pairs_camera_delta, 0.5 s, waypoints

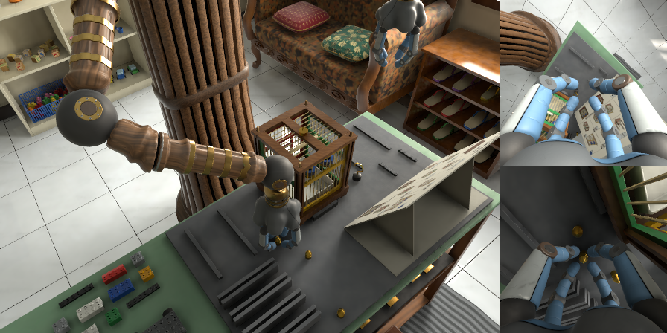R 79 205 1076, 7 68 73, 77 43 -47, 29, tips 0 -25 179, 24 0 178, 0 24 179, -25 0 179. L 422 -326 1124, 7 68 73, 86 -42 30, 36, tips 0 28 179, 28 0 179, 0 -28 179, -28 1 178. Base. Camera 973, -7 -68 -73

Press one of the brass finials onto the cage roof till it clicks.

R: position x=-1 y=+3 z=+4 rotation rx=-0.1 ry=+0.1 rz=-0.1 grip=-1 thumb thumb_x=+0 thumb_y=+3 thumb_z=+0 index index_x=-2 index_y=+0 index_z=+0 middle middle_x=+0 middle_y=-2 middle_z=+0 ring ring_x=+2 ring_y=+0 ring_z=+0 | L: position x=+0 y=+0 z=+0 grip=-1 index index_x=+0 index_y=-1 index_z=-1 middle middle_x=+1 middle_y=+0 middle_z=-1 ring ring_x=-1 ring_y=+0 ring_z=+0 | base forward=+0 left=+0 turn_left=+0.0
